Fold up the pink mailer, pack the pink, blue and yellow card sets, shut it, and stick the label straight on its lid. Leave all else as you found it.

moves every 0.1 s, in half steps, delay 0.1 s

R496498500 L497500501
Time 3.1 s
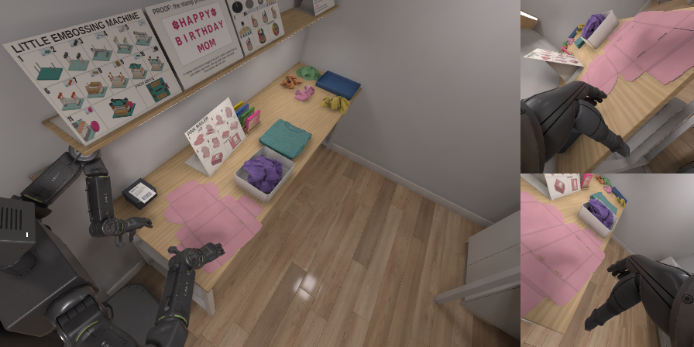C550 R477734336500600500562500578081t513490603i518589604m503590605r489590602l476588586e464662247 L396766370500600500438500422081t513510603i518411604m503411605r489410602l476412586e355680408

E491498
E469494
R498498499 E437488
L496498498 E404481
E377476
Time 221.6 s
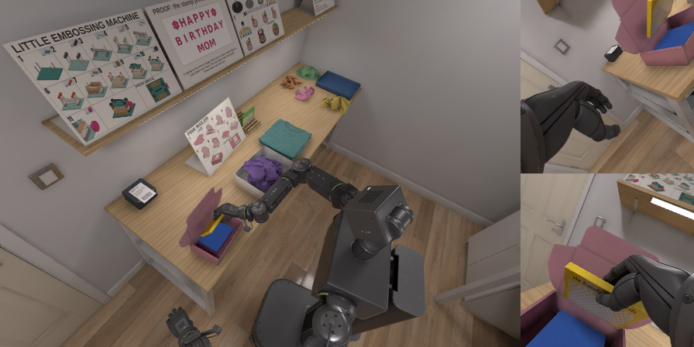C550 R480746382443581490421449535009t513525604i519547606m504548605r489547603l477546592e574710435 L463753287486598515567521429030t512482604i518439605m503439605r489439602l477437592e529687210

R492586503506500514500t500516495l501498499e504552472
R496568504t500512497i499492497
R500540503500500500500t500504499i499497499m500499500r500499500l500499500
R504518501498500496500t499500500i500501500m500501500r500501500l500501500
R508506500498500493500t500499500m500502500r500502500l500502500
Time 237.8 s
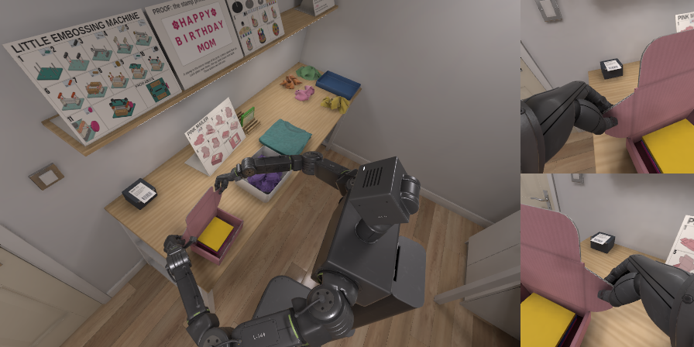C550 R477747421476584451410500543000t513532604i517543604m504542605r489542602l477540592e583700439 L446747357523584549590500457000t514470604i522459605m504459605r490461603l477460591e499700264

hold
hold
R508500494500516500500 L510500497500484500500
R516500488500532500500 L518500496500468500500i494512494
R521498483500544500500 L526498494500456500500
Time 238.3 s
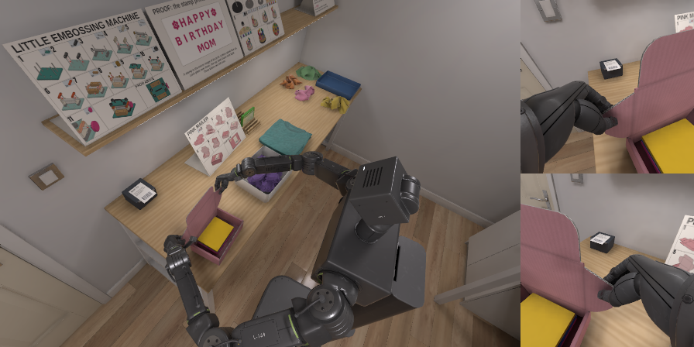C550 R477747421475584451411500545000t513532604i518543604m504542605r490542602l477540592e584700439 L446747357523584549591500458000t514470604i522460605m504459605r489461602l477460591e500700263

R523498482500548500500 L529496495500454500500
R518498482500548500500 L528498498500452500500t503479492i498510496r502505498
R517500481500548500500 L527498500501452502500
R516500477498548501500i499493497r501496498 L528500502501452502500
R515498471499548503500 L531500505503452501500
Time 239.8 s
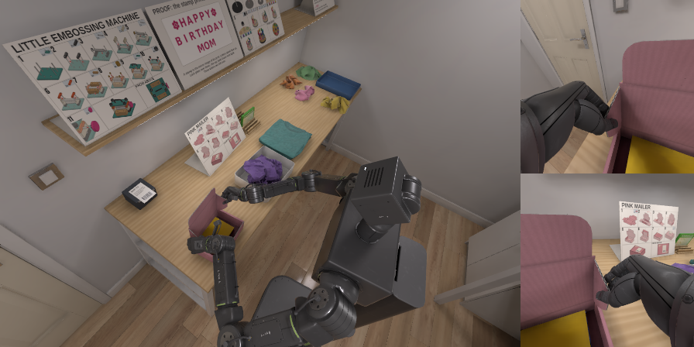C550 R485747409450584478459500591007t514529605i518552606m504544605r490544602l477542592e586717426 L461747359486584552597500525006t513472605i513453607m504456605r490457603l477458591e511716269

R502500481500488500500t498493499i500500498m500508500r500508500l499511500 L513502509500512500500t500506499i502493496m500493500r500492499l499491500e496494495
R503500483498480501500t499498500l500506500 L512500507502518499500t500502500i503495497m500496500l500495500e491488486
R504500485498470501500t499492500i500504498m500509500r500508500l500509500 L511498504502530499500t501507501i503491497m500492500r500492500l500491500
R506498488498460501500t500497500i500501499m500505500e516476532 L512496501502538499500i504493498l500493500
R506498495500454500500t501493500i500505499m500508500r499509500l500509500e516468537 L510496497500544500500t500509500i504491498m500492500r500491500l500490500
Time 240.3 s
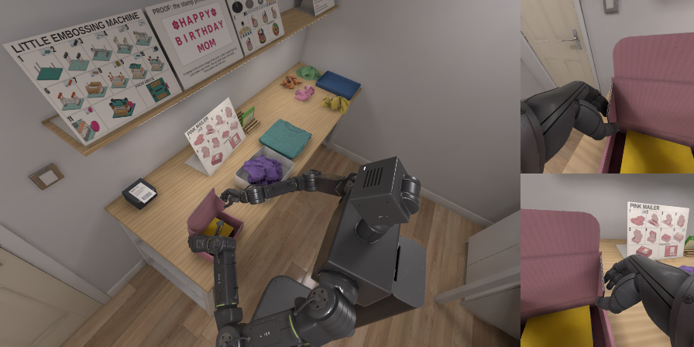C550 R485747405452584474452500588023t512521604i518559605m504554605r490554602l477556592e587716427 L463747361490584553598500518022t512478604i515441604m504447605r490446602l476446592e510715267

R508498498500452500500t501498500i500501500m500503500r499504500l500504500e516464539 L507498497500548500500t500503500i504498500m499495500r499495500l500495500
R507500501500454500500t500493500i500505500m500508500r500508500l500508500e513464536 L504498494500548500500t500507500i504495501m499492500r499492500l501492500
R508500503500454500500t500498500i500502500m500503500r500503500l500503500 L502498490500546500500t500503500i503500502m500496500r500496500l500496500
R509498505498460501500t500494500i501506500m500507500r500507500l500506500 L502496490503540501500t500506500i502497502m500493500r500493500l500493500
R509498505498466501500t500498500i501502501m500502500r500503500l500502499 L502498490503534501500t500502500i501501502m500497500r500497500l500497500
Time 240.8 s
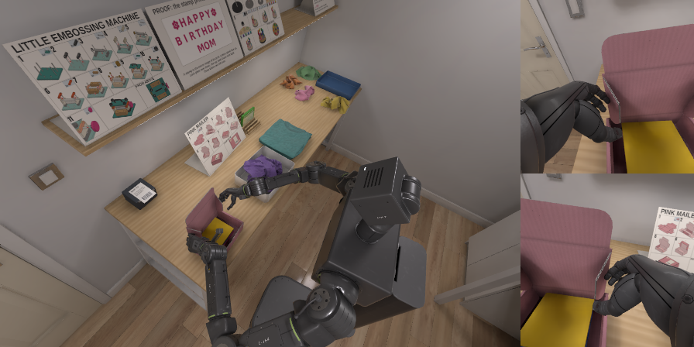C550 R486747404465584459424500565041t512513604i517568604m503565605r489566602l477568592e591709435 L465747360510584553598500481044t512488605i520428603m503435605r489434602l477433592e506709260

R508496503498476501500t500494500i502506501m500506500r500507500l500505500 L503498492502526499500t500505500i501497501m500494500r500494500l500494500
R510498506500482500500i502505500l500503500 L503498488500518500500
R517496532i502504500m500504500 L486496467i500498500
R521496563r500501500l500502500 L464496444
R513496582 L442496439i499500501m500499500
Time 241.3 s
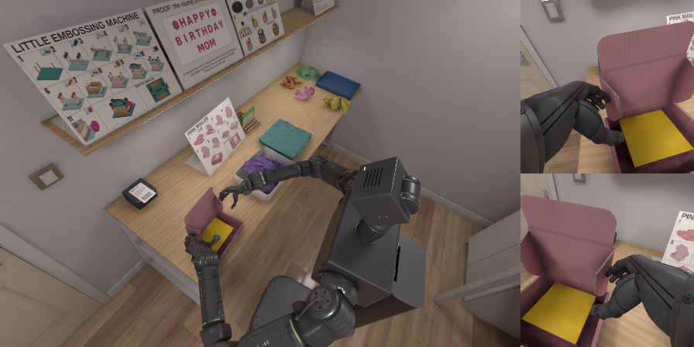C550 R488747406473584452413500550054t512507604i517575605m503572605r489573602l477573592e593704440 L465747357520584551593500463054t512494605i520425605m503428605r489428602l477425592e505703255

R492496586i500498500 L428496452i498501501
R460496575i499497500 L417498484i498503500
R438498556e441482493 L417498511
R448498534e448488489 L441498520
R472498516
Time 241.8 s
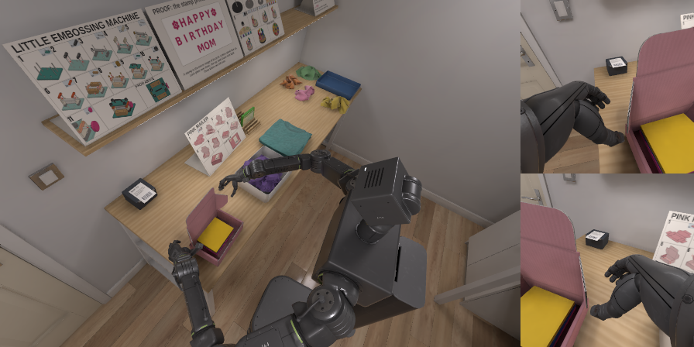C550 R485746423473583452413500549054t512506604i518573605m503573605r489573602l477574592e591699442 L450746350520584551593500463054t512494605i518427605m503427605r489427602l477426592e502698255

R495496503501500502500
hold
hold
hold
hold
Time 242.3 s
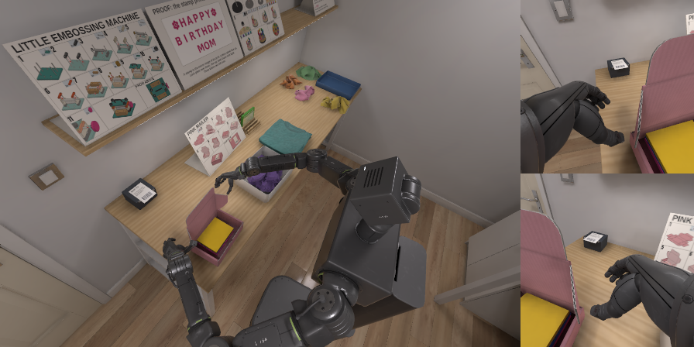C550 R481746425473583452413500549054t512506604i518573605m503573605r489573602l477574592e588698442 L446746351520584551593500463054t512494605i518428605m503427605r489427602l477426592e500698258

R500502500 L498502501
R500502500 L499502498
hold
hold
hold
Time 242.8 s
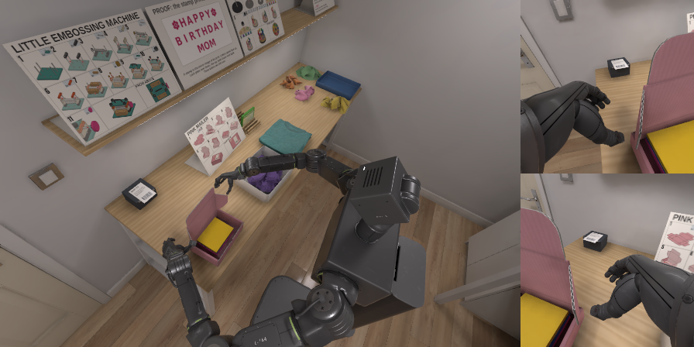C550 R480747425473583452413500549054t512506604i518573605m503573605r489573602l477574592e587698441 L445747352520584550593500463054t512494605i518428605m503427605r489427602l477426592e500698259

R490496483502496499500 L501496520500504500500
R477494467502494499500 L502494537500508500500
R478496455502494499500 L513494540500508500500
R489498454 L525496534e493500521
R500498453 L535498527
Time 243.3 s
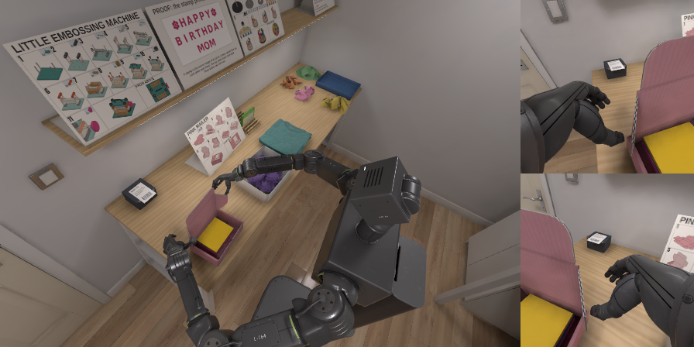C550 R477746421474584452412500547054t512506604i518573605m503573605r489573602l477574592e584698440 L446746356522584550592500460054t512494605i518428605m503427605r489427602l477426592e499698263

R505498455 L541498525
R502498457 L537498526
R495498458498498501500t502502500i500497500m500498500r500497500l500499500 L533500531502502499500t501498500i500502500m500502500r500502500l500502500
R492500464493494503500t502505500i500496500m500499500 L525502530507506497500t502497500m500501500l500502500
R491502471486490507500t503511499i500493500m500497499r500495500l500496499 L519502526514510493500t502490500i499506500m500503500r500505500l500504500
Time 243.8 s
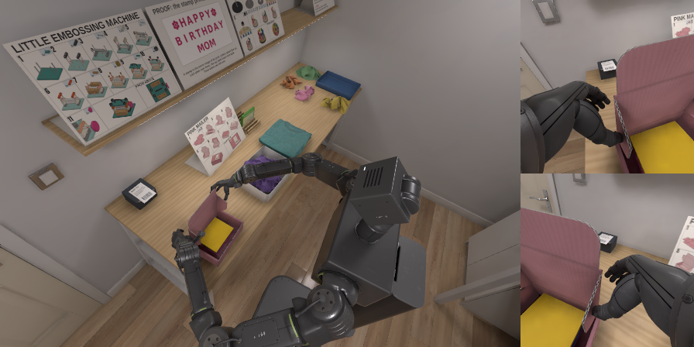C550 R477746413475584452412500547053t511507604i518573605m503573605r489573602l477573592e582701438 L452746362522584550591500459054t511494605i518428605m503427605r489427602l477426592e499700264

R490502478478492506500t503521497i500489499m500493499 L512502521518508487500t503480497i499511499m500506499l500502499
R489502481473496504500t503522496i500488499m500492499r500495500l499496499 L507502519520504482500t503478496i499513499m500508499r500506500l499503498
R489504486472504502500t503522495i500487498m500491499r500496500 L504504518519498480500t503477494i500515498m500510499l499501498
R488504488472508502500t503510498i500492499r500493500l499494500 L502504517519492480500t502487496i500511498r500508500l499506498
R491504491477512502500t502505499i500492499m500495500r500491500l500492500 L501502515516488483500t502490497i500512497m500508499r500509500l500508499
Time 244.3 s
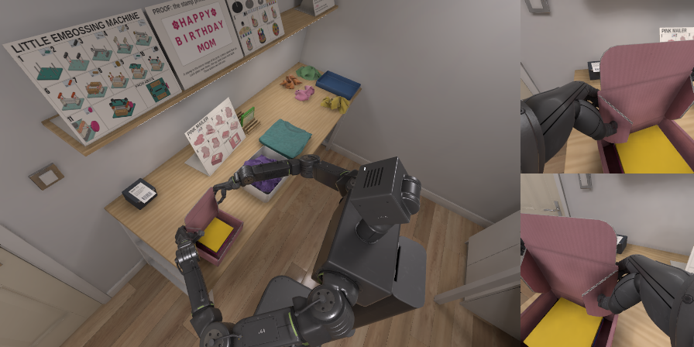C550 R474747406474575439410504542022t512527602i517560604m503563604r489566602l477567592e580702436 L455747368533575558589496455022t512473602i517439605m503437604r489435602l477435592e500701267

R492502493479512503500t501504499i500493499m500496500r500492500l500492500 L502502513515486484500t501494499i500510498r500508500l500508500
R493500495485510501500t501505499i500494499 L503500510510488489500i500508499
R493500495489508501500t501509498i500494499m500497500 L503500510507492492500t502491498i500508499m500504500r500504500l500504500
R493498495t502513495i500493498m500497499 L503500510t502489496i500508498
R495498494497504499500t503513494i500493498m500497499 L502498508501498497500t503488495i500509497m500504499r500503499
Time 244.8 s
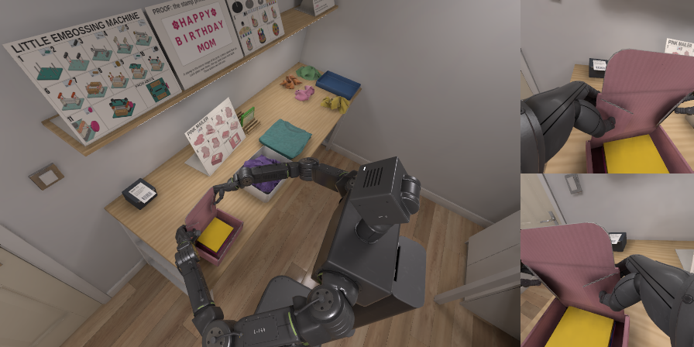C550 R472747405469565431413509548011t512531601i517553604m504557604r489556602l477558592e580705434 L455747370535565567592491462010t512468601i517447604m503444604r489444603l477443592e501704269

R495498494i500493498 L503498507t502488494i500509497m500503499
R498496492t503513494i499488496m500494499r500496500l500496500 L505496506r500505498
R502496490t503514495i499486496m500493499r500495500l500495500 L509496505t503488495i500509497m500503499
R505496487t504514494i500486495m500493499r500495500l500495500 L512496506t504485493i500513495m500507498r501504499l500504500
Rt505517492i500486495m500493498r501495498l501497499 Lt504484493i500513496
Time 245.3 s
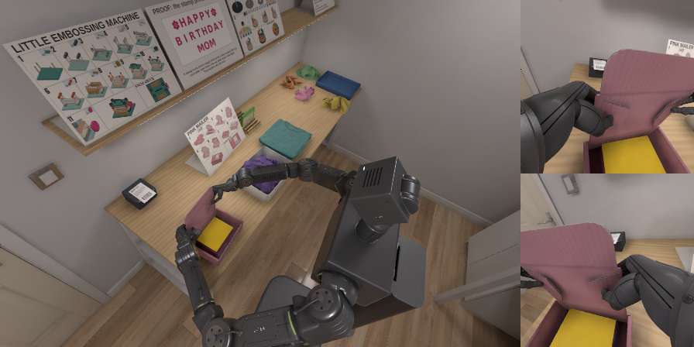C550 R471747405468564430414511550002t511537600i517551603m503553603r489555602l477556592e579705433 L454747372535564568592489463003t511464600i517450603m503447603r489447602l477445592e501704270

Rt505519491i500486495r501495498 Li500513496l500504500
L509498505t505482492i500513496m501506499l501502500
Rm501494498r500497499l500499500 Li500514495m501507498
Lt506481491l501502499
L510498506
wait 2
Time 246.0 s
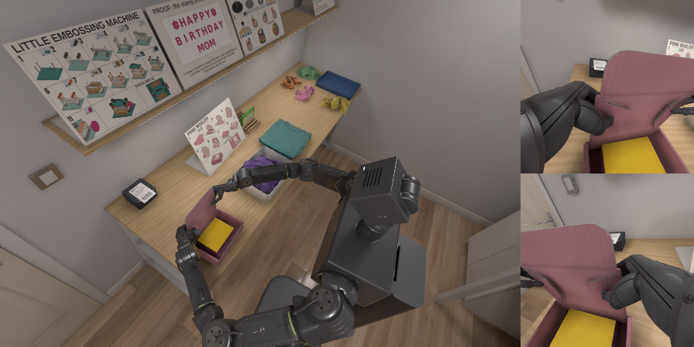C550 R471747404468564431414511550002t510536601i519549604m504551604r489553602l476554592e580705433 L455747371535564568592489463001t511464601i518451604m504449604r490448602l477449591e501704269

hold
hold
Rt506519491m500493497r500496499l501498500
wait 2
R499498489t503510496i499493497m500497498r500498499l500499500 L509500509t503490496i499507497m500504498r500502500l501500500
R497498490t500501500i500501500m501500500r501500500l499500500 L507500510t501500500i500501500m500501500r500501500l501500500
R495498489i500499500m500499500r500499500 L505500511t501500500i501500500m500499500r500500499l500499500
R497500493t501500500i501500500m500501500r500501500l500501500 Lt501500500i501500500r500499500
R504498503504500500500t502500499i500501500m500501500r500502500l501502500e495492504 L500498496498498501500t501500500i500499500m500499500r500498500l500499500
R511496513506502499500t502499499i500502500m500502500r500503500l501503500 L498496483495496504500t501501500i500498500m500498500r500497500l500498500
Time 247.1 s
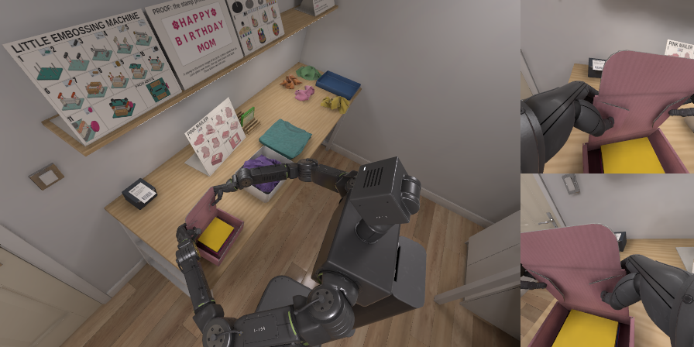C550 R471747404468564430414511550005t509533602i519550604m504552604r489553603l476554592e579705433 L455747372535564568592489463005t510467602i518450605m503448604r490447602l476448592e501704270

R517492521508504498500t501497500i500504500m500504500r500504500l500505500 L496492473494496505500t501507501i499494500m500495500r500495500l500494500
R522490527510506497500l500503500 L492490466492494506500t501507501m500496500r500498500l501495500
R532482543518508496500t501492501i499508500m500507500r500505500l500506500 L486482451487492511500t502512501i499491500m500492500r500495500l501492500e495478467
R539474554525510492500t503489502i499508500m500506501 L480474436478490515500t503512501i500494500
R544462559531506492500t503487502i499506500 L481464429474494519500t502508501i500497500m500497500
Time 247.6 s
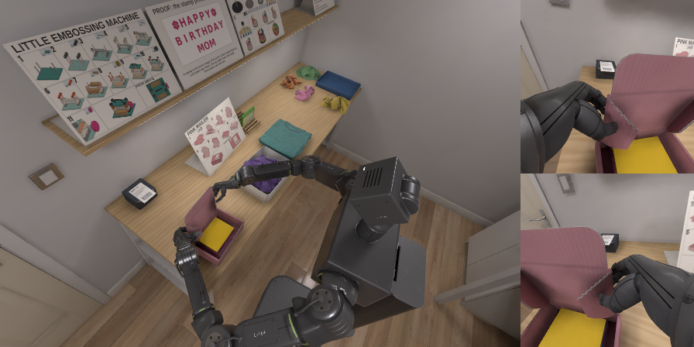C550 R475745410467571438416508554021t511525603i519558605m504559604r489559603l477561592e582703436 L452745365528570565594492468026t512479603i517441605m503440605r490441602l477440592e501703266

R545454552535498490500t502494502i499501501m500500501 L489454432470502521500t500502501
R545446543537488489500t500499500 L496446437468512522500t499498501m500501501
R543444535536484487500i500498500 L500444445467516520500
R531458523526486490500t500501500 L501458462476514514500t500499500
hold
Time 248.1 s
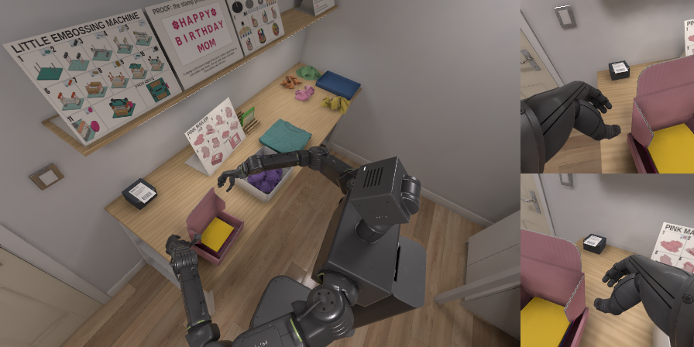C550 R483737420473585455415501553030t513518604i518561605m504561605r489561603l477563592e589695443 L450737352519585549594499466031t512482605i517439605m503439605r490439602l477437592e499694255

hold
hold
hold
hold
hold
R505496497 L504496500
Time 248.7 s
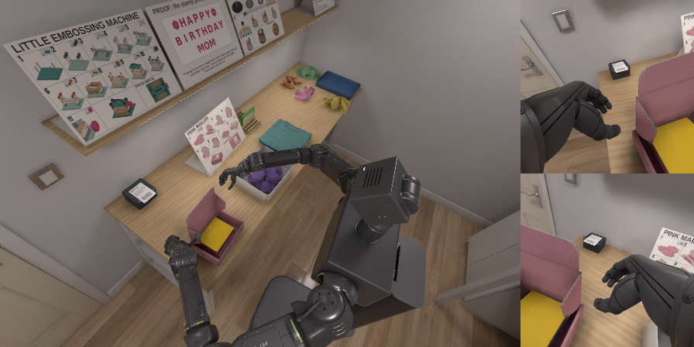C550 R485734422477589459413500549030t513518604i518560605m504560605r489561603l477563592e590693445 L450734349518588543593500463030t513482605i517439605m503439606r490439602l477437592e499692254

L504496500
R504496498 L504496498
hold
hold
hold
R533510491497492499500t500501500r500497500l500497499 L511462514496504506500
